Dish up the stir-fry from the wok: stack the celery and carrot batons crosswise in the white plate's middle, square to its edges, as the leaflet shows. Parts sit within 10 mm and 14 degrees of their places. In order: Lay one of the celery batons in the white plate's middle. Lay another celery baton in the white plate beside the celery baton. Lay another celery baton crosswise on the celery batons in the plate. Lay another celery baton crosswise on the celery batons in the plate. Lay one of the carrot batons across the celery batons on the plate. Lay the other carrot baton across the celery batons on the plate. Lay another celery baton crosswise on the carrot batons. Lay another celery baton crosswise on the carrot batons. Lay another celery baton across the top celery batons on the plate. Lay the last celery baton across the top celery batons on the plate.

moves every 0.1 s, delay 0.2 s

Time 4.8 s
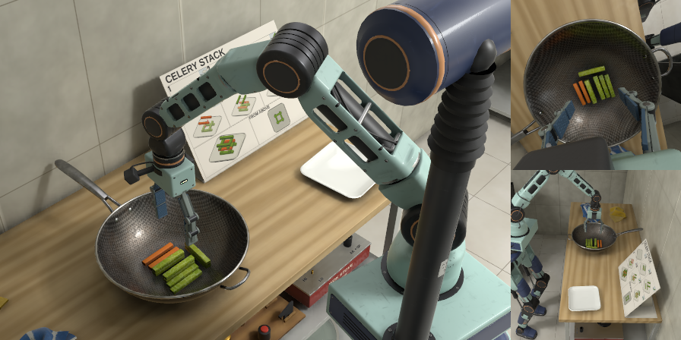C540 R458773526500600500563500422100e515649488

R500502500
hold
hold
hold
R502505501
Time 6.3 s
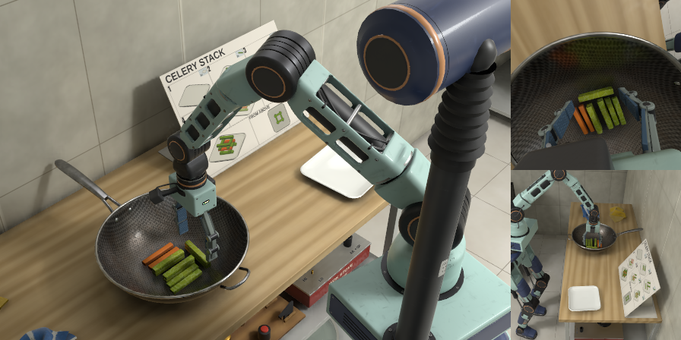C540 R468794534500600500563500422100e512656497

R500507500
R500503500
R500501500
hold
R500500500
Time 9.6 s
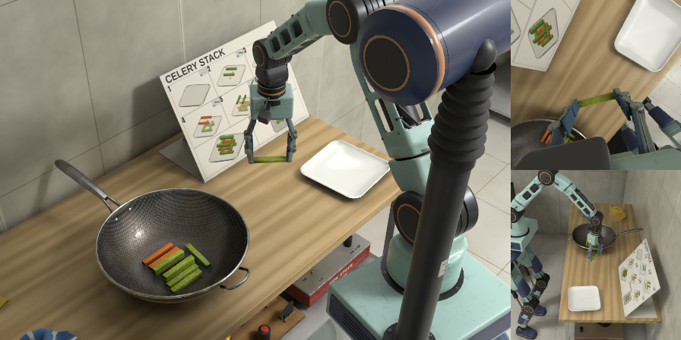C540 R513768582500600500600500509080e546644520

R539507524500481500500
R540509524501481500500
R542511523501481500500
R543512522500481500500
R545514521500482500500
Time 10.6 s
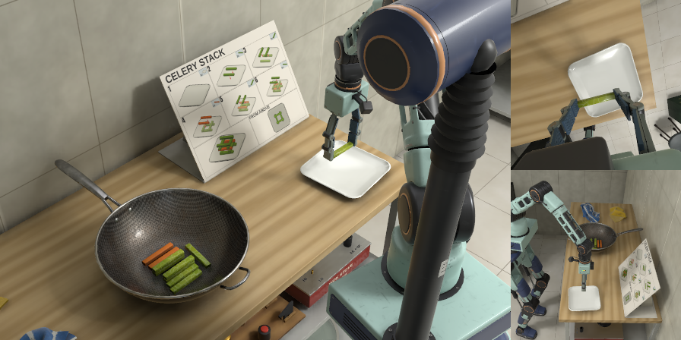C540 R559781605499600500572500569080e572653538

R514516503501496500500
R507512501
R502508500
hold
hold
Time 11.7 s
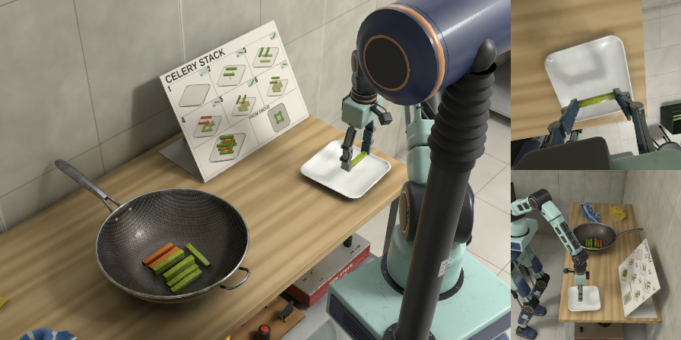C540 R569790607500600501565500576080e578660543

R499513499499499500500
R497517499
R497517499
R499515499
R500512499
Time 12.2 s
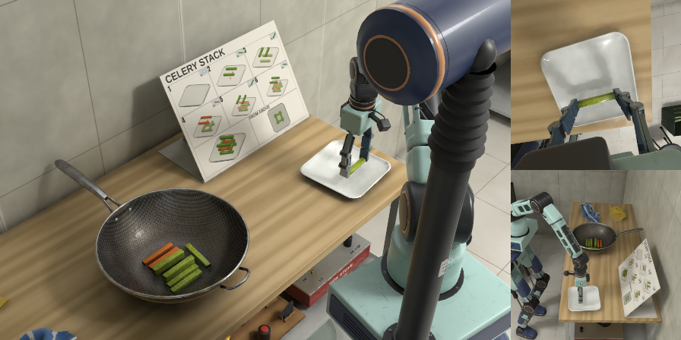C540 R568796607500600500565500576080e578664545

R500509500
R500506500
R500504500
hold
hold
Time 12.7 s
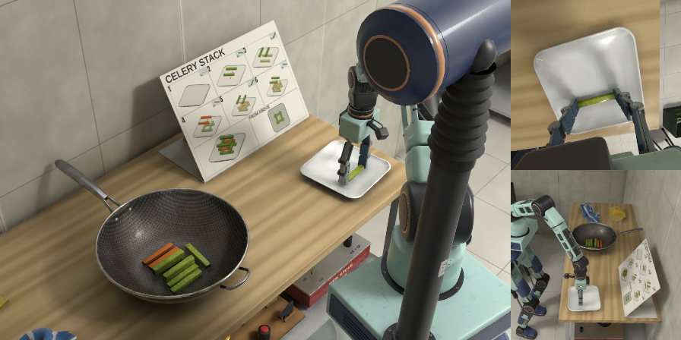C540 R568801606500600500565500576080e577667547

hold
R501502500499500500520
hold
hold
hold
hold
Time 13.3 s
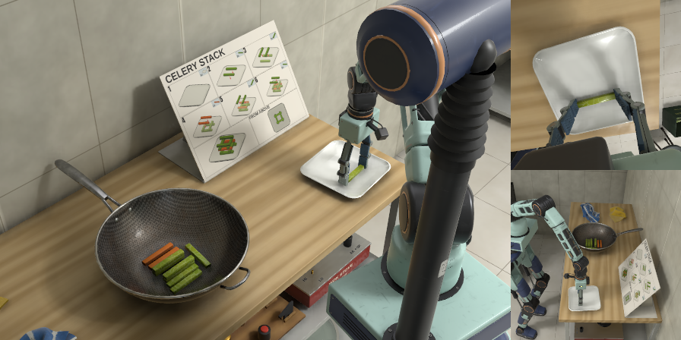C540 R568802606500600500565500576086e577667547

hold
R498496499
R496489498
R489482492
R478476484
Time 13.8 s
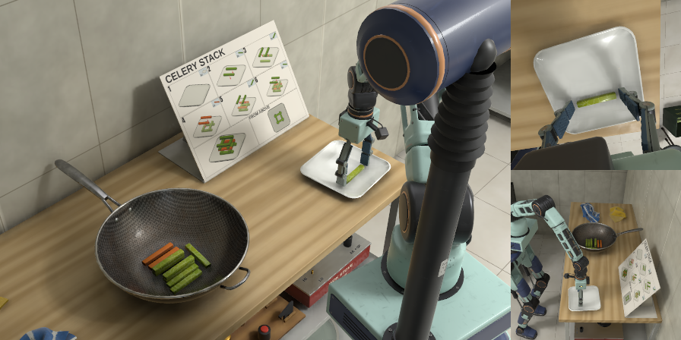C540 R567801606500600499565500576100e577667547

R467473477
R461475472500501500500
R458479470
R457482469499501500500
R456483468
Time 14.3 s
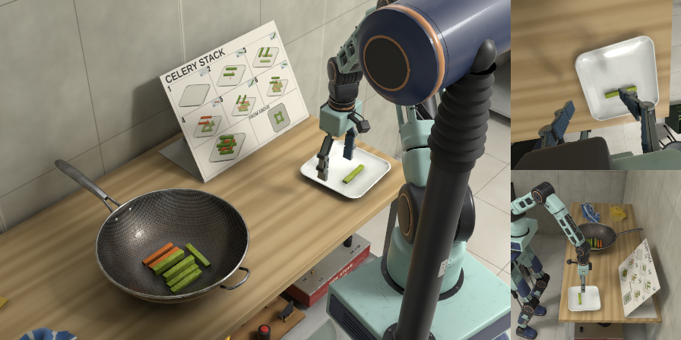C540 R552788595500600500566500575100e570655539

R457485469499501500500
R456487468
R456488468499501500500
R456489468499502500500
R455491468
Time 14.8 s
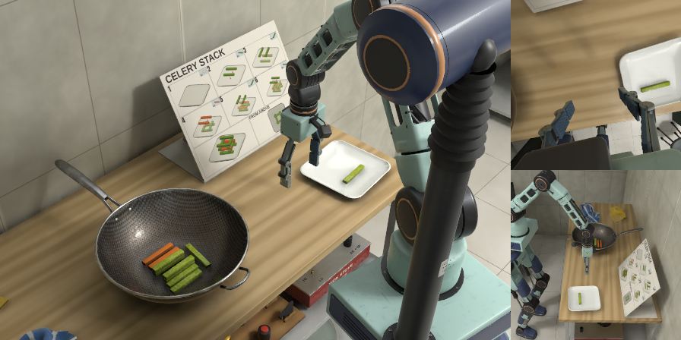C540 R527779579500600500567500574100e557646527

R455493468500501500500
R455493468
R455494467499501500500
R455496467499501501500
R455498468500501501500
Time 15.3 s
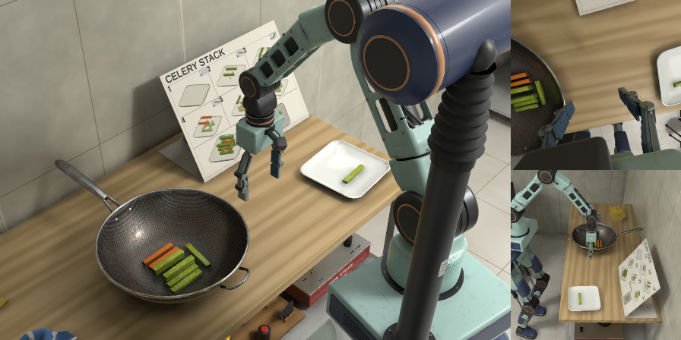C540 R502775562500600500569500573100e545642517

R455499468500501500500
R454501467500501500500e478508490
R454504468
R456507468500501501500
R456511468
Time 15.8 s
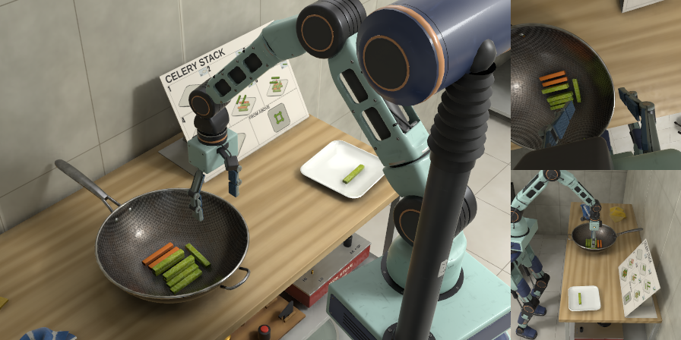C540 R477774544501600500570500571100e533645510

R460516471499501501500
R466521475
R475524482500501501500
R484524488
R492520494
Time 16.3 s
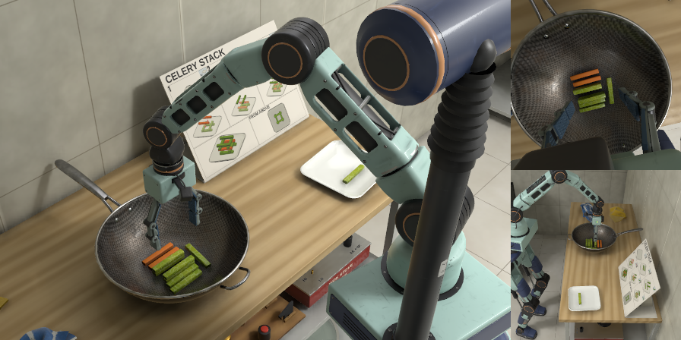C540 R456783529500600499572500570100e518654505

R497514498
R499508500
R500504500500500500500
hold
R500500500
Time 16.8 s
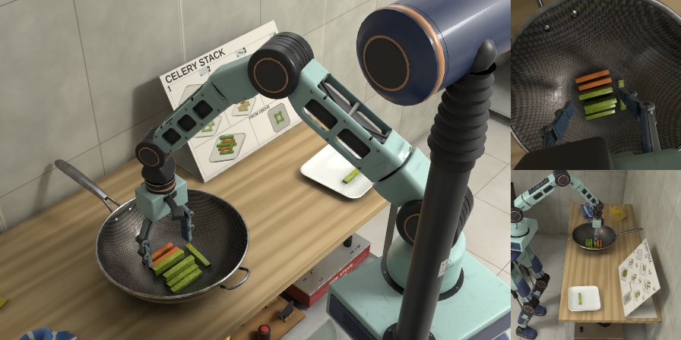C540 R452791527500600499572501570100e512661505

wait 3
R500503500
R500506500
R499511500
R498514501
R498513501501500500500
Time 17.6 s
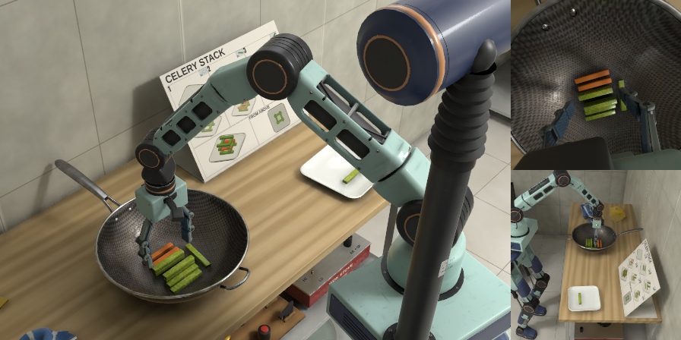C540 R452792527500600499572501570100e511662505

R499511500
R500507500
R500504501
hold
R500501500
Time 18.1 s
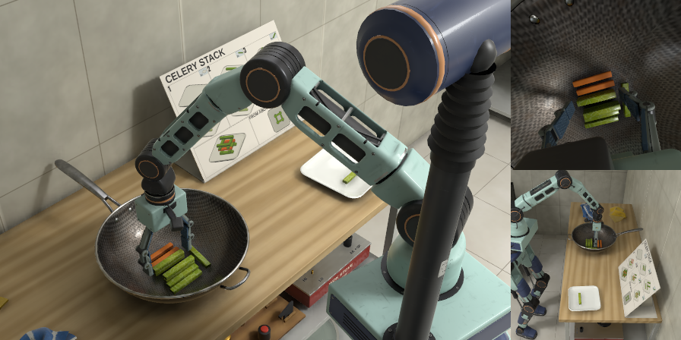C540 R452798527500600500572500570100e509666505

hold
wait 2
R500500499500500500477
hold
R500500500
hold
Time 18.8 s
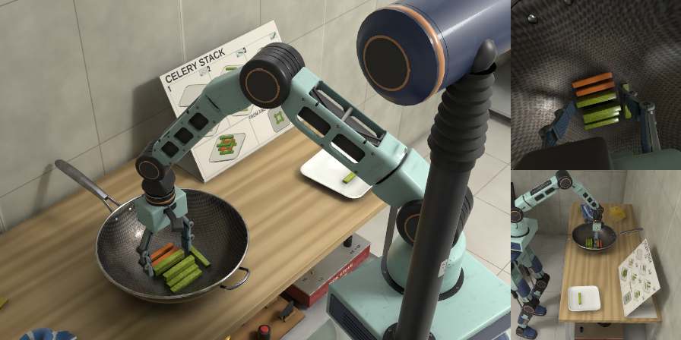C540 R452799527500600500572500570097e509666505

hold
hold
R500496501
R501490501
R505479504
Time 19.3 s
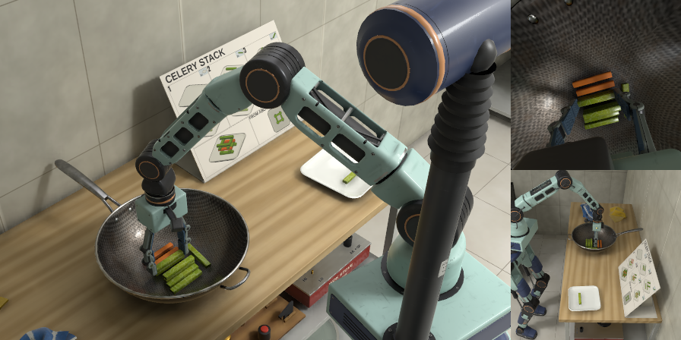C540 R452799527500600500572500570080e509666505

R511468509
R519463516
R526465522
R532470528499499500500
R536476531
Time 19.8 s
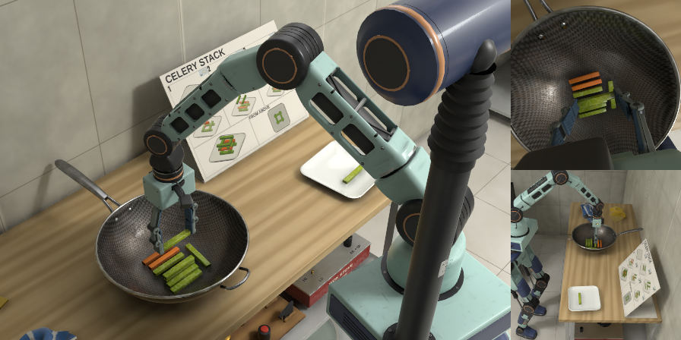C540 R458784532500600500572500570080e516657506

R538481532500499499500
R539485533500499499500
R539488534
R540491535500499499500
R540494535500498499500
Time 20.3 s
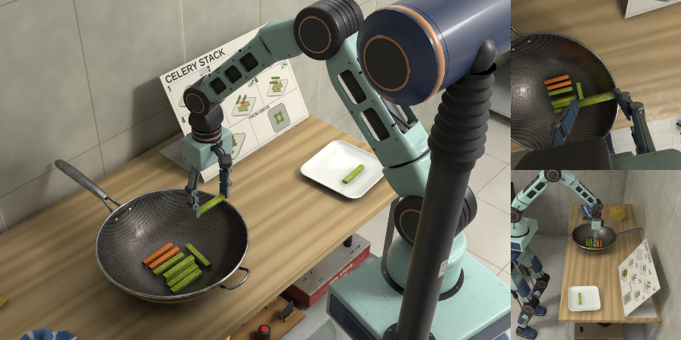C540 R478773549499600500571501571080e532646511

R541496535
R541497536500499500500
R540498535
R540501534501499500500
R541503535
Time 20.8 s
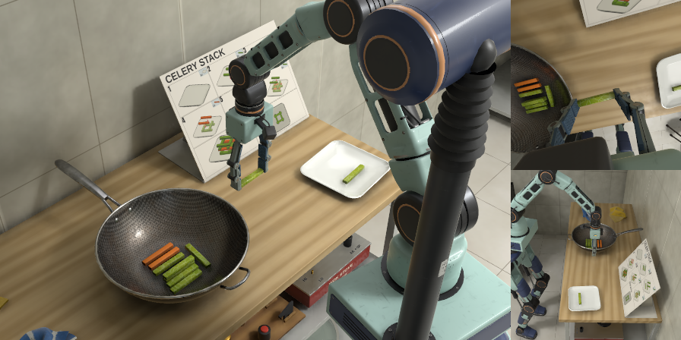C540 R501770568500600499569501573080e544643518

R541504535500499500500
R541505535500499499500
R540508534500498499500
R540509535
R540511535
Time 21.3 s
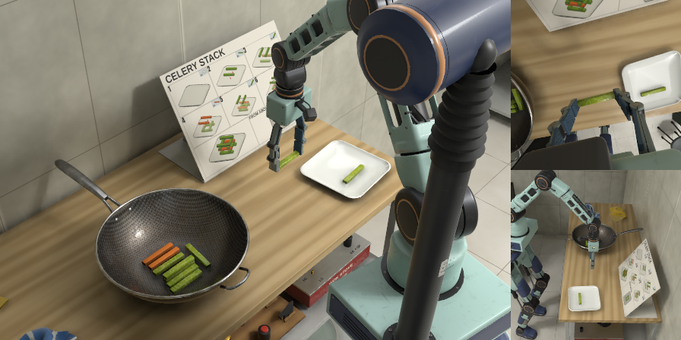C540 R524772586500600499567500574080e555645526

R539513534501499500500
R538517532
R538520532
R533522529
R527524523501499500500
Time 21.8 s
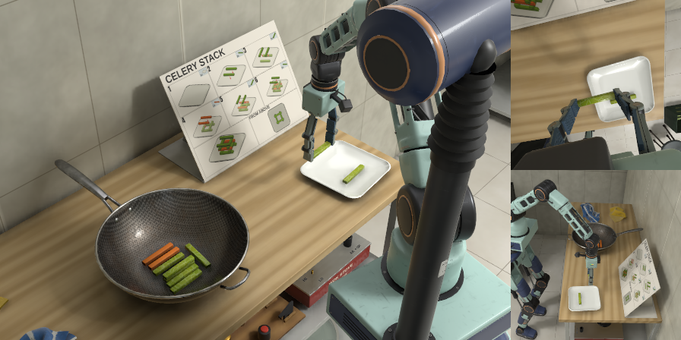C540 R546779604500600499566501575080e565654537

R520524517
R513523512
R507519506
R503513502
R501507501
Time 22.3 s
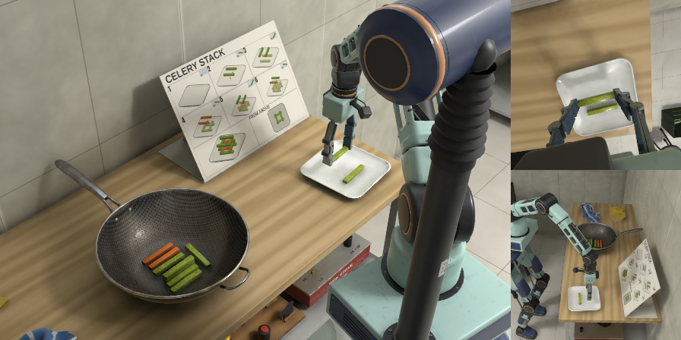C540 R558792614500600500565500576080e571667547

R500503501500500500500
R499502500
hold
hold
R500499500
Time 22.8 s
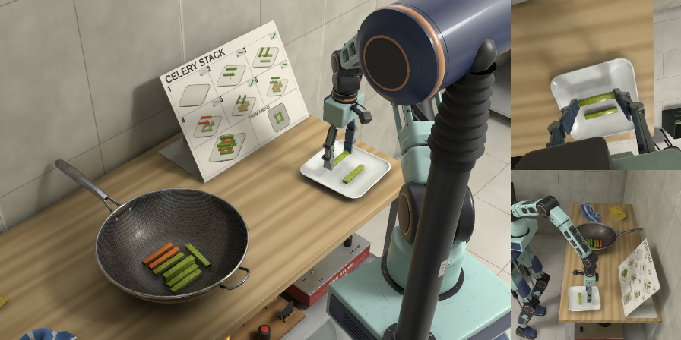C540 R558795614500600500565500576080e571669548

hold
hold
R500503500
R499507501
R499510502500499500500
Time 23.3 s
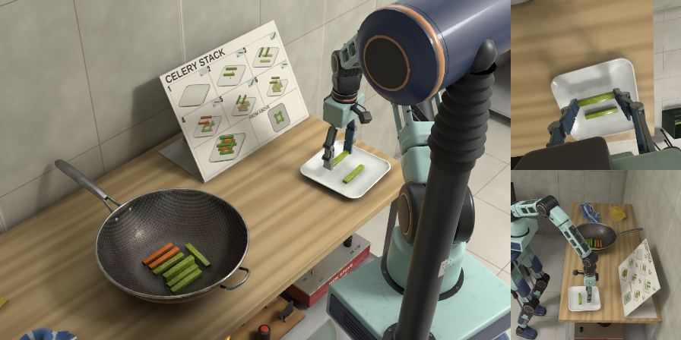C540 R558795614500600500565500576080e571669548

R499511502
R499510501
R499508500
R500505500
R500504500
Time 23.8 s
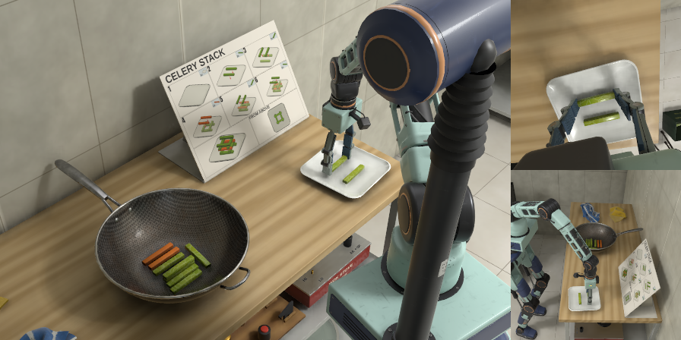C540 R558800615500600499564500577080e571673550

hold
hold
hold
R500503500500500500520
hold
hold
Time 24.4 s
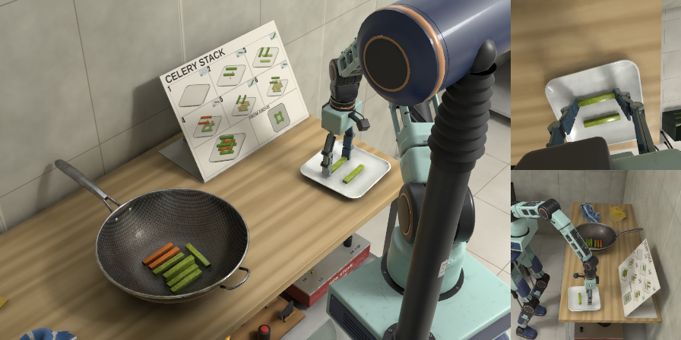C540 R557801615500600500564500576080e570674550

hold
R500499500
hold
R499496499
R497489497
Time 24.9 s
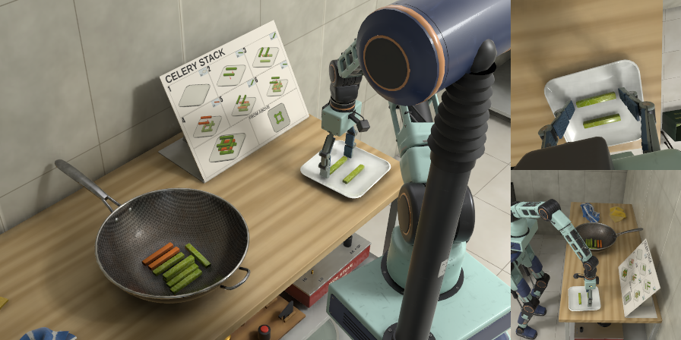C540 R557802615500600500564500576100e570674550

R491481492500503500500
R482473483500508500500
R474470475500513500500
R468472469499516500500
R467476467499518500500
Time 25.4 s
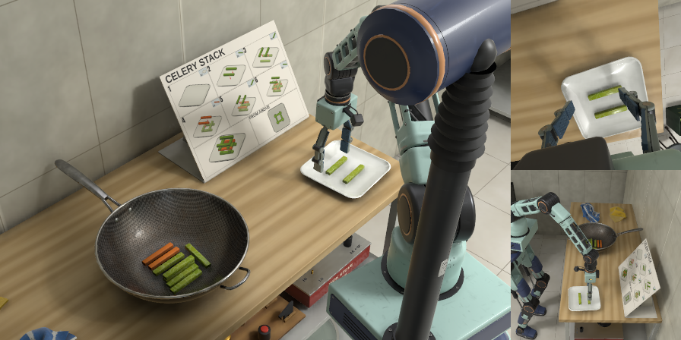C540 R552792610500600501570500571100e568667546

R466479468499518500500
R467482469499518500500
R468485470499519500500
R469487471499519500500
R470488471499518500500
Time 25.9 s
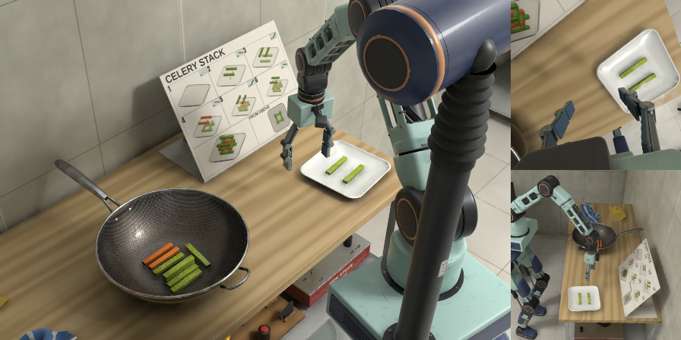C540 R533780593500600500590500543100e556652533

R471489471499518500500
R471491472500519500500
R471492472500519499500
R470493472499518500500
R470494472499519500500
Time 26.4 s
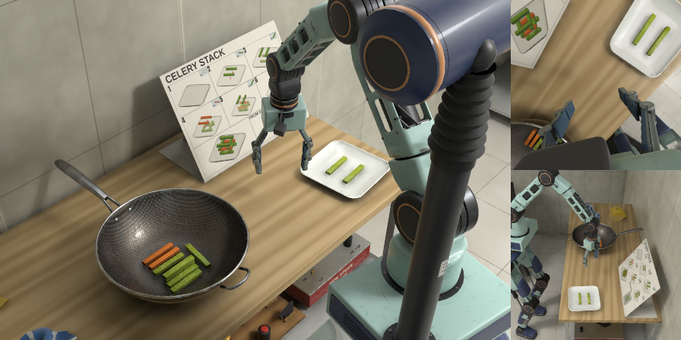C540 R517774578500600501600500509100e546645521

R471494472500519500500
R470495471500518500500
R469497471500519500500
R469500471499519500500
R468501470499519500500
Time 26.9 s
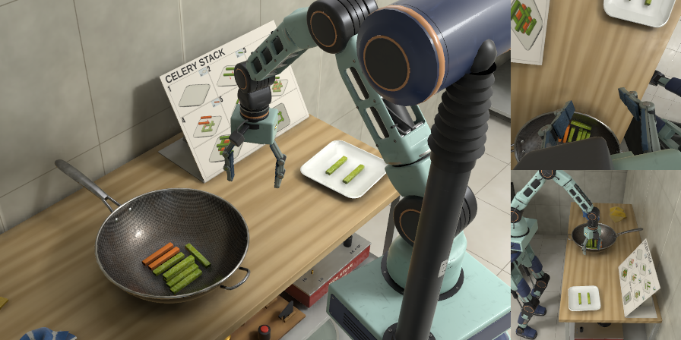C540 R500771562500600500596500473100e537642510

R468503469500518500500
R466506467500519500500
R465512467500519500500
R465519468500518500500
R469525470500517500500
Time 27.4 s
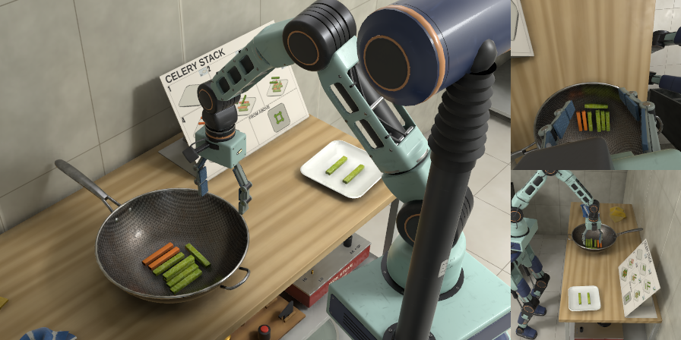C540 R482773546500600500581500441100e527643499

R476529477500514500500
R484530485500510501500
R491528491500507501500
R496522495500504501500
R498515498
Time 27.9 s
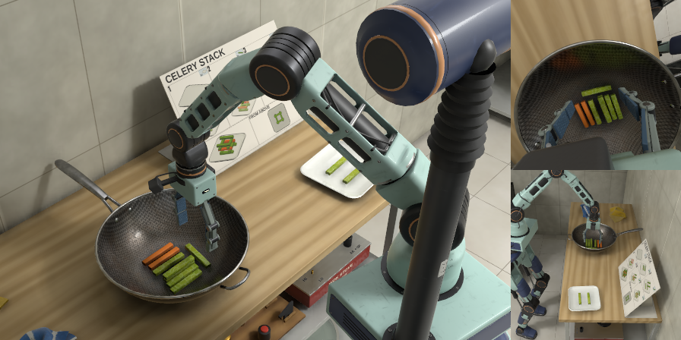C540 R468787534500600500563500422100e513653493

R499508500
R500504500
hold
hold
hold
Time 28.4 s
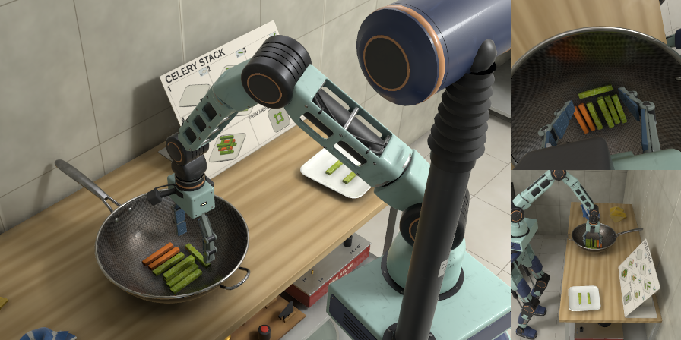C540 R467793533500600500561500421100e510657494

R502493501
R505487502
R517482506
R528482511
R534491513
R533502513
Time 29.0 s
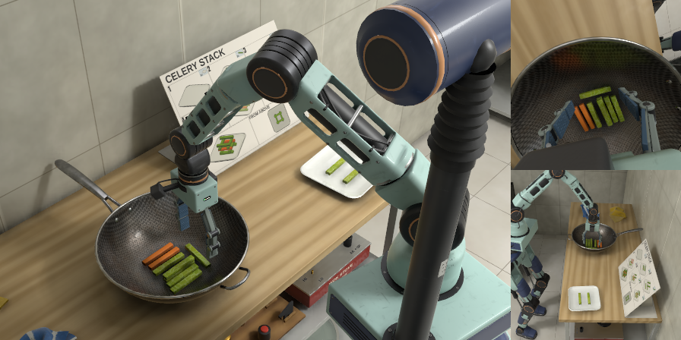C540 R470789534499600500561501421100e513653494

R525512510499501499500
R517515506
R511516503
R504512501
R501507500501499500500
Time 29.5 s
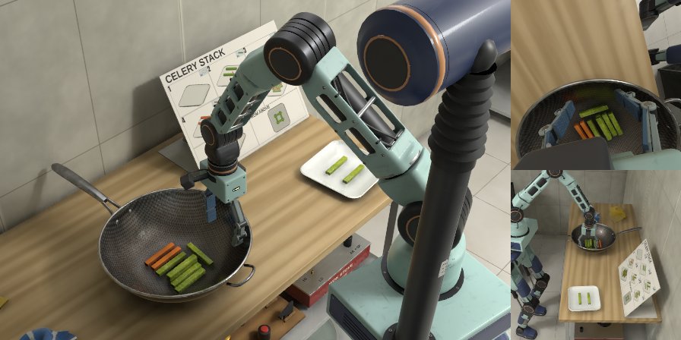C540 R485790539500600499560500420098e519650499

hold
hold
hold
R499496501
R496489499
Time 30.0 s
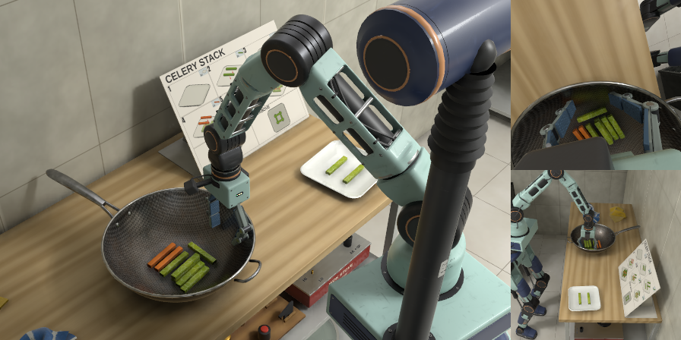C540 R486793539500600500561500420096e518651500

R487484494
R477483489
R471493486
R472505486
R480514490
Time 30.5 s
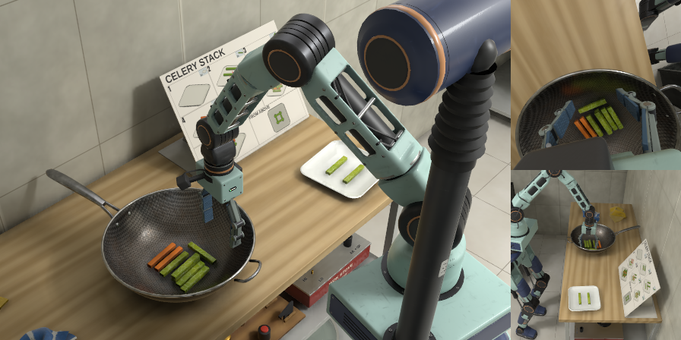C540 R481787537500600500561500421100e518649496

R488516494e490512503
R494513497e494508504
R498508499e497504503
R500504500e499502502
Re500501501
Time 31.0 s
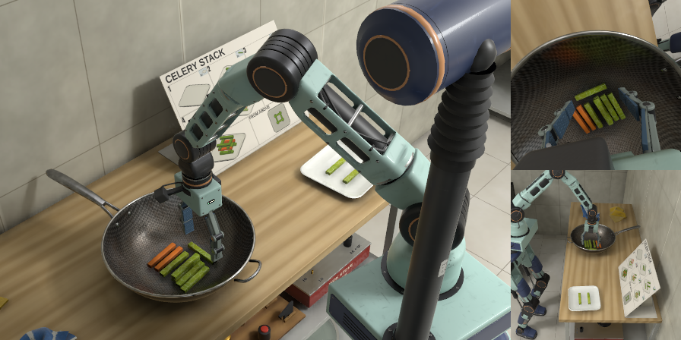C540 R471792533500600500561500421100e512655494

hold
R500500500
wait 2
R500494500
R499488501500498500500
R498484504500494500500
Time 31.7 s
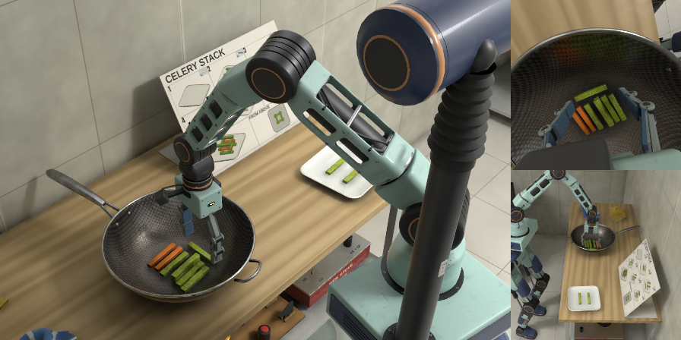C540 R471793532500600500561500421100e512655495

R497487507500491500500
R497500506500491500500
R498513503500493500500
R499515501500496500500
R500509501
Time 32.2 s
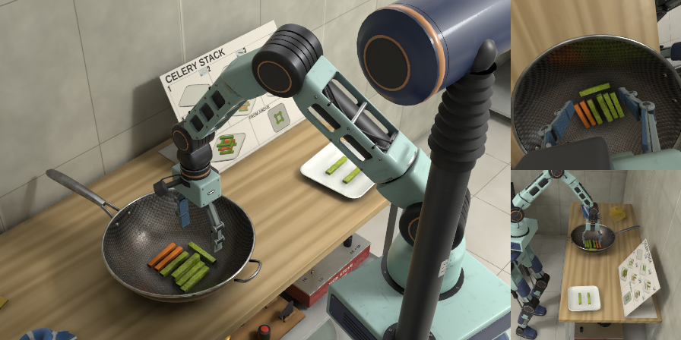C540 R470788535500600500569500428100e514653495

R500504500
hold
hold
R500500500
hold
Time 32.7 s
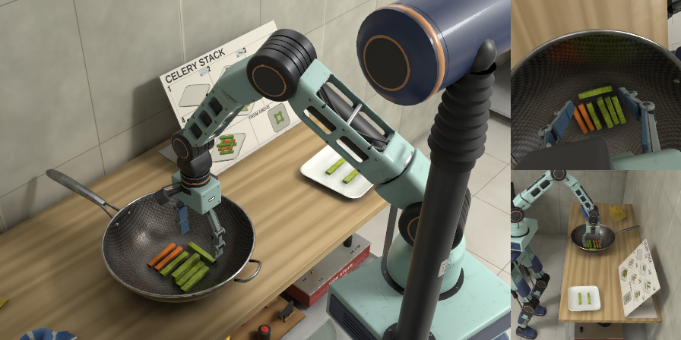C540 R470793535500600500572500430100e512656497

hold
R500503500
R500507500
R500513500
R501516500
R501515500
R501512501
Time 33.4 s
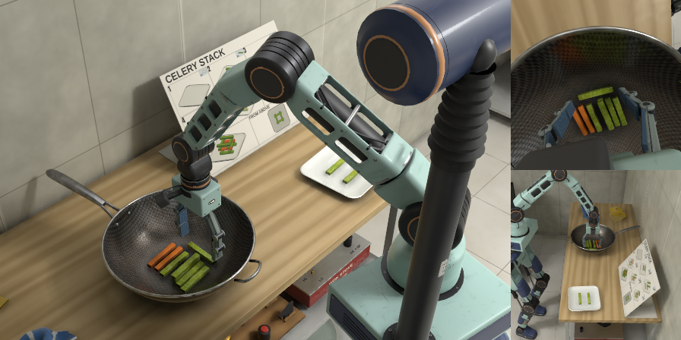C540 R470796535500600500572500430100e511658498

R500508500
R500505500
hold
hold
hold
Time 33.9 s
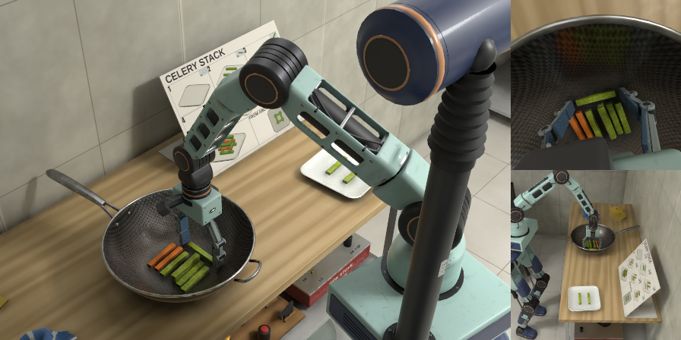C540 R470801535500600500572500430100e509661499

R501502500500500500477
hold
hold
hold
hold
hold
